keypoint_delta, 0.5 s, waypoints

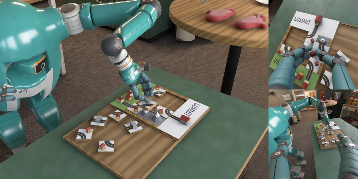R -371 404 639, 66 33 68, 71 5 -71, 126, tips 0 -75 146, 12 74 147, -12 74 147. L 50 583 830, 52 85 -2, -32 18 -93, 8, tips 0 13 145, 12 -10 145, -12 -13 147. Base. Camera 679, 0 55 83, 100 -1 0

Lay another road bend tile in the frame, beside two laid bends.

R500500500500500500500500500 L489529575508495511501498498t500496498i500500500m500505498 B500500500
